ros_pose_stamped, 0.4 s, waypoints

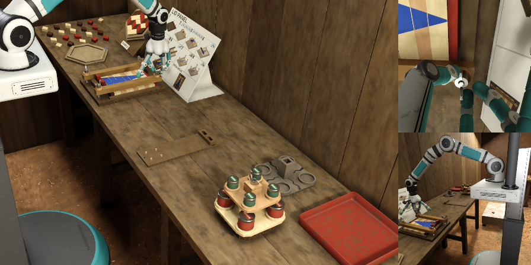R 658 222 889, 0 0 -100, 66 -75 0, 23, tips 0 -20 147, 112 -37 129, 11 16 146, -8 17 146, -113 -37 129. Base. Camera -96 -1494 1827, 41 72 -56, 88 -47 5
pose: {position: {x: 0.6581, y: 0.2216, z: 0.8890}, orientation: {x: -0.937, y: -0.350, z: 0.002, w: 0.001}}
gripper: {position: 0.0228}
thumb: {thumb_x: 0.0000, thumb_y: -0.0205, thumb_z: 0.1471}
index: {index_x: 0.1125, index_y: -0.0365, index_z: 0.1294}
middle: {middle_x: 0.0110, middle_y: 0.0158, middle_z: 0.1465}
ring: {ring_x: -0.0076, ring_y: 0.0167, ring_z: 0.1457}
little: {little_x: -0.1126, little_y: -0.0366, little_z: 0.1292}
base: {forward: 0.0000, left: 0.0000, turn_left: 0.000}

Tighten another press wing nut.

pose: {position: {x: 0.6599, y: 0.2203, z: 0.8888}, orientation: {x: -0.988, y: -0.157, z: -0.002, w: -0.001}}
gripper: {position: 0.0260}
thumb: {thumb_x: 0.0000, thumb_y: -0.0198, thumb_z: 0.1464}
index: {index_x: 0.1124, index_y: -0.0364, index_z: 0.1293}
middle: {middle_x: 0.0111, middle_y: 0.0162, middle_z: 0.1466}
ring: {ring_x: -0.0183, ring_y: 0.0154, ring_z: 0.1480}
little: {little_x: -0.1129, little_y: -0.0367, little_z: 0.1290}
base: {forward: 0.0002, left: -0.0001, turn_left: 0.000}
